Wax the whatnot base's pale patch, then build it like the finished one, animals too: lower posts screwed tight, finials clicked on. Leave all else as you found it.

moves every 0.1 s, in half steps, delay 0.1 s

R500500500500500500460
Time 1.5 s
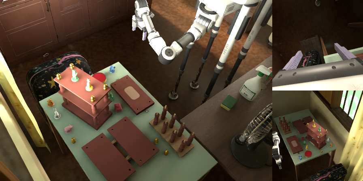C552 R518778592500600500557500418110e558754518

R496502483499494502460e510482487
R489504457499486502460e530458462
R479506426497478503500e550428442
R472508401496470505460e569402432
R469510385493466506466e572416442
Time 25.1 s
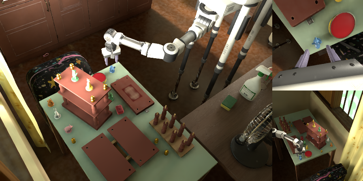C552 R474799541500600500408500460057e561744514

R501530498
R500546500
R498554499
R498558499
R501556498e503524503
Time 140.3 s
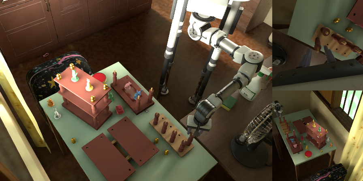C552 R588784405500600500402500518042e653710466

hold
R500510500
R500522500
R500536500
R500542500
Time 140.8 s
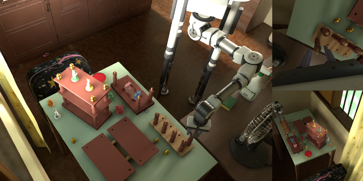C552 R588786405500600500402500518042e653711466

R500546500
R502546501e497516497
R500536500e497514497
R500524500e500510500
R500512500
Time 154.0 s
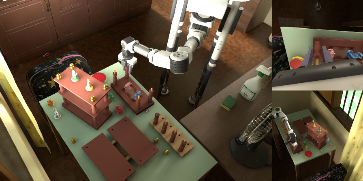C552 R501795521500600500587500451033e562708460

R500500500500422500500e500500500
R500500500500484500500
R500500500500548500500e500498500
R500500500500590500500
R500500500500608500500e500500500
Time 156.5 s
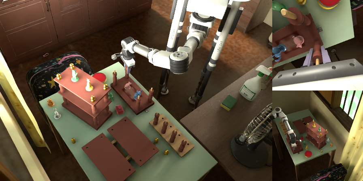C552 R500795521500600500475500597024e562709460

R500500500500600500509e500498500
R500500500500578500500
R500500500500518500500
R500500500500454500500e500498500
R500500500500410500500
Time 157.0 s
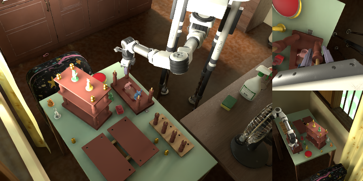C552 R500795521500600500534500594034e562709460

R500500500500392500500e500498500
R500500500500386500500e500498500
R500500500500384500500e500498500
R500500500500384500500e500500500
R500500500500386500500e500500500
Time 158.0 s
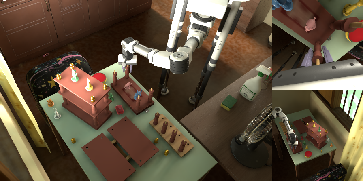C552 R500795521499600500400499491033e562709460

R500500500501386498500
R500500500500384500500
R500500500500384500500e500500500
R500500500500386500500
R500500500498386499500e497498501
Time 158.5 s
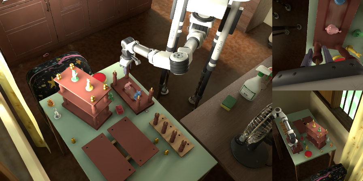C552 R500795521500600500459500409033e562709460

R502500501501384498500e499496502
R500500500500384500500
R500500500500384500500
R500500500500386500500e500500500
R500500500500386500500
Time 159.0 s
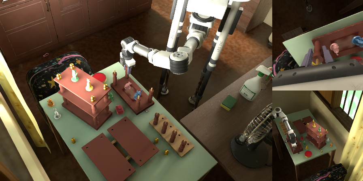C552 R500795521500600500560500420033e562709460

R500500500500386500467e500498500
R500500500500398500500
R500500500500418500500e500498500
R500500500500452500500
R500500500500482500500
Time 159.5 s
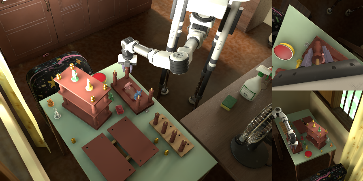C552 R500795521500600500600500501033e562709460

hold
hold
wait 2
R500500500500534500500
R500500500500568500500e500500500
R500500500500592500500
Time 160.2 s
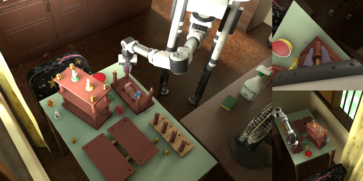C552 R500795521500600500600500500024e562709460

R500500500500606500500e500498500
R500500500500614500500e500498500
R500500500500616500500e500498500
R500500500500616500500e500498500
R500500500500616500500
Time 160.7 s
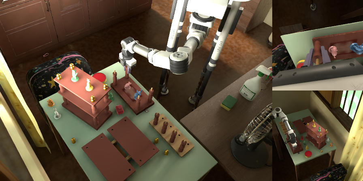C552 R500795521500600500557500418024e562709460

R500500500500616500500e500500500
R500500500500614500500e500498500
R500500500500614500500e500496500
R500500500500616500500
R500500500500616500500e500498500
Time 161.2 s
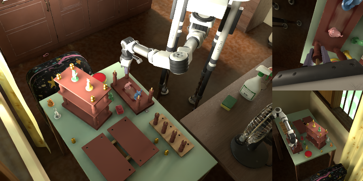C552 R500796521500600500457500410024e561709460

R500500500500616500500
R500500500500616500500e499496502
R500500500500614500500
R500500500500614500500e500498500
R500500500500616500500
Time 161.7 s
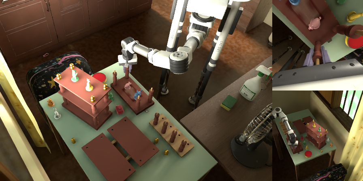C552 R500796521500600500400500493024e561709460

R500500500500616500500e500498500
R500500500500616500500e499494502
R500500500500616500500
R500500500500616500500e500500500
R500500500500614500500
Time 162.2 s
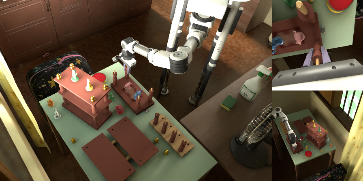C552 R500796521500600500446500584024e561709460

R500500500500612500510e500498500
R500500500500602500509
R500500500500578500500e500498500
R500500500500516500500
R500500500500452500500e500498500
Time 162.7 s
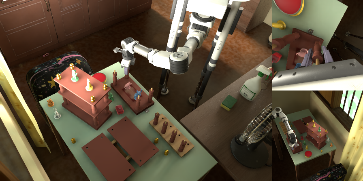C552 R500796521500600500537500593034e561709460

R500500500500412500500
R500500500500392500500e500500500
R500502500500386500500
R500500500500386500500e500498500
R500500500500384500500
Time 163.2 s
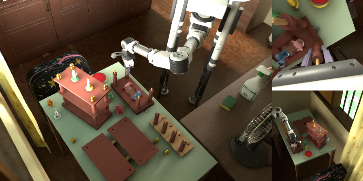C552 R500796521500600500453500588033e562709460

R500500500500384500500e500496500
R500500500500384500500
R500500500500386500500e500498500
R500500500500386500500
R500500500501384498500e500498500
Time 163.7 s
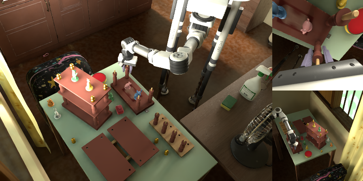C552 R500796521500600500401500512033e562709460

R500500500501384498500
R500500500500386500500e499496502
R500500500500386500500
R500500500500384500500
R500500500498384499500e498502499
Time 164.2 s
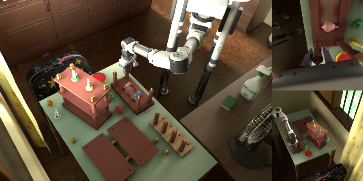C552 R500796521500600500440500420033e562709460

R500500500498384499500e497496501
R500500500500384500500
R500500500500386500500e500500500
R500500500500386500500
R500500500500384500500e500498500
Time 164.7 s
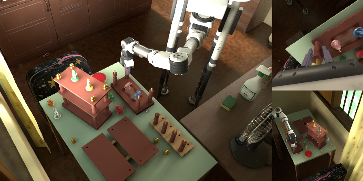C552 R500796521500600500541500409033e561710460

R500500500500384500500
R501500498500388500467e503498499
R500500500500400500500
R500500500500422500500
R500500500500484500500e500500500
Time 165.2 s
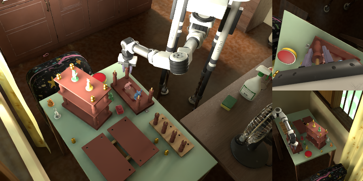C552 R500796521500600500600500494033e562710460

R500500500500546500500
R500500500500588500500e500496500
R500500500500608500500e500496500
R500500500500616500500e500496500
R500500500500616500500
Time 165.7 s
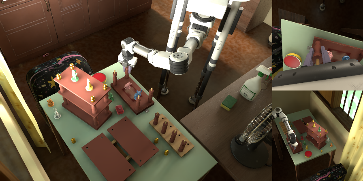C552 R500796521500600500586500449024e561710460

R500500500500614500500e500498500
R500500500500614500500e500496500
R500500500500616500500e500496500
R500500500500616500500
R500500500500616500500e500498500
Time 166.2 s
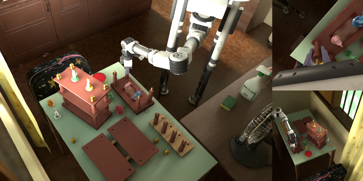C552 R500796521500600500498500400024e561709460

R500500500500616500500
R500500500500616500500e499494502
R500500500500614500500
R500500500500614500500e500498500
R500500500500616500500
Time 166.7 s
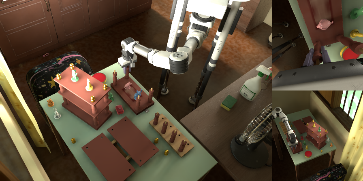C552 R500796521500600499412499453024e561709460

R500500500500616500500e500498500
R500500500500616500500e499492502
R500500500500616500500
R500498500500616500500e500502500
R500498500500616500500e500500500
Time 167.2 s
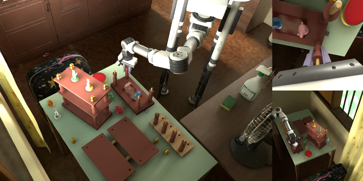C552 R500796521500600500416500554024e561709460

R502500501500618500500e499494502
R502500501500618500500
R500500500500616500500e500500500
R498500499502602501500
R500500500500586500500e500498500
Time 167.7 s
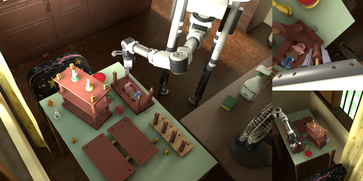C552 R501796521500600500504500600025e561709460

R500500500500552500500
R500500500500520500500
hold
hold
R500500500500504500518
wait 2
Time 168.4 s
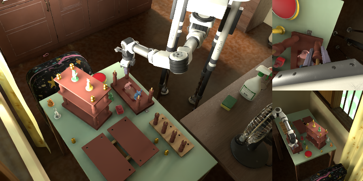C552 R500796521500600500542500591024e561709460

hold
hold
hold
hold
hold
R500470500
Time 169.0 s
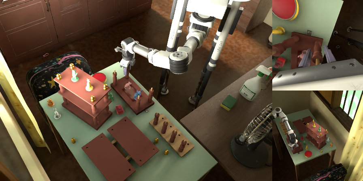C552 R500796521500600500543500590042e561709460

R502436501
R502404501503490499500e522448500
R502384501505478498500e527440502
R502378490510462497500e542444497
R505388472514446497500e557456490
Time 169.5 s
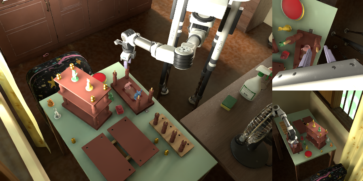C552 R501778521500600501537499593042e566699460

R511424438519434496500e581476478
R518462410520426499500e599496472
R520488392519422501500e612512470
R521496386520424503500e611514479
R519500383519424507500e610514487
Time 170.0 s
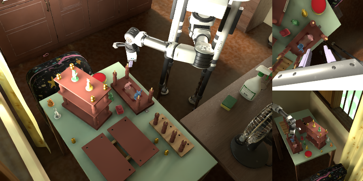C552 R504760503495599516478483596042e588694455

R518500382515424510500e607514494
R518500382513424511500e598514501
R518498381512424513500e591510507
R519498379511424515500e586506512
R518498376509422516540e576502514
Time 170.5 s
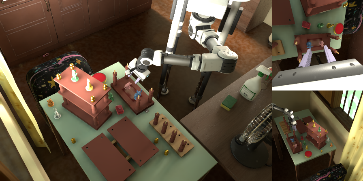C552 R509760469469593519421464550042e620698454

R519498374504422519540e564496518
R519500374501424520540e555490519
R520500375499424519540e540486518
R521504379497424518540e526476516
R518526398495424518540e512486509
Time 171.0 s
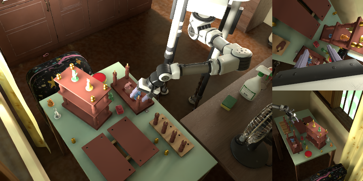C552 R514760439450587495414450493069e632697458

R515550422492424516528e504522495
R510574452490428513500e497574480
R506588472489432513500e487600473
R504600484487432512500
R504610491483430511500
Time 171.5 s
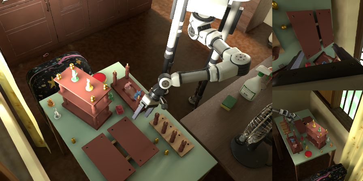C552 R518774420454578457443437447108e633707456

R501602496486444508500
R500580500492470503500
R502548501
R501520503
hold
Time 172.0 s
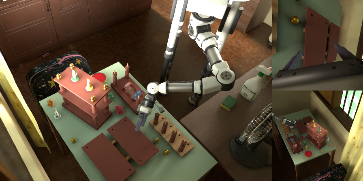C552 R518796418471570435471429436110e623730452

hold
R500502500
R498508495
R494518489
R489526483e482508497
